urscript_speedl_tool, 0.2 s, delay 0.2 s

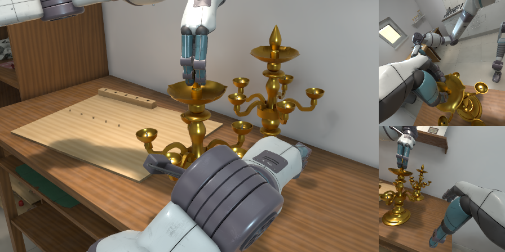R 96 387 566, 3 86 52, 65 -41 64, 119, tips 21 -14 152, 30 130 154, 6 130 155. L 8 296 895, -1 100 -1, 11 1 99, 33, tips 21 -32 153, 34 -85 155, 9 -86 154. Base. Camera 664, -1 42 91, 100 3 0

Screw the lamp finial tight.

speedl(in_tool([0.000, 0.000, 0.000, 0.00, 0.00, 0.00]), a=5) # right
rq_move(0) # right
set_thumb([0.000, 0.000, 0.000]) # right
set_index([0.000, 0.000, 0.000]) # right
set_middle([0.000, 0.000, 0.000]) # right
speedl(in_tool([-0.003, -0.001, -0.001, -0.03, 0.00, -0.39]), a=5) # left
rq_move(193) # left
set_thumb([-0.001, -0.021, 0.000]) # left
set_index([0.000, 0.026, 0.000]) # left
set_middle([0.001, 0.020, 0.002]) # left
set_base([0.000, 0.000, 0.00])
